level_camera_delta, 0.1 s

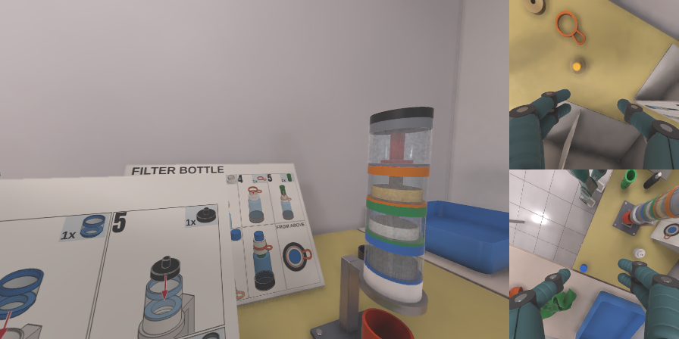R 354 -56 154, 0 100 0, -70 0 71, 68, tips 0 -43 145, 12 42 146, -12 42 146. L -397 128 211, 2 100 -1, 78 -1 62, 67, tips 0 43 145, 12 -42 147, -12 -42 147. Base. Camera 281, 0 7 100, 100 0 0

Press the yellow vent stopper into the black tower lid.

R500500500500500500501t500500500i500500500m500500500 L464536501501500500501t500500500i500499500m500500500
